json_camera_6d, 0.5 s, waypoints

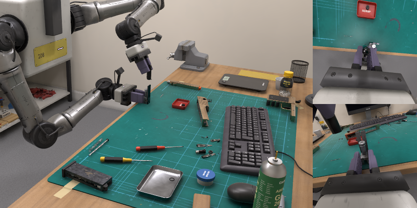R -57 -28 1443, 90 20 -38, -43 33 -84, 20. L -41 -139 1434, 41 90 15, -42 34 -84, 16. Base. Camera 554, 5 -92 -38
{"right": {"position": [-0.057, -0.028, 1.443], "rotation": [0.045, -0.922, -0.385, -0.425, 0.331, -0.842], "gripper": 0.020}, "left": {"position": [-0.041, -0.139, 1.434], "rotation": [0.807, -0.286, -0.517, -0.421, 0.335, -0.843], "gripper": 0.016}, "base": [0.000, 0.000, 0.000]}

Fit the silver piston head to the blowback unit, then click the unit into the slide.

{"right": {"position": [-0.057, -0.028, 1.443], "rotation": [0.053, -0.923, -0.381, -0.431, 0.323, -0.843], "gripper": 0.009}, "left": {"position": [-0.056, -0.123, 1.405], "rotation": [0.807, -0.283, -0.518, -0.425, 0.330, -0.843], "gripper": 0.007}, "base": [0.000, 0.001, 0.000]}
